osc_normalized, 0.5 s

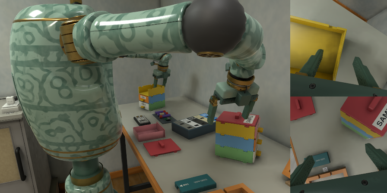R 441 -257 200, 3 35 -94, 100 -8 1, 110. L 526 560 135, -9 30 -95, 95 30 1, 65. Base. Camera 10 -809 454, 28 93 -25, 95 -30 -6

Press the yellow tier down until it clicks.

[0.000, 0.000, 0.000, 0.000, 0.000, 0.000, -1.00, -0.097, 0.004, -0.060, 0.000, 0.000, 0.000, -0.18, 0.000, 0.000, 0.000]
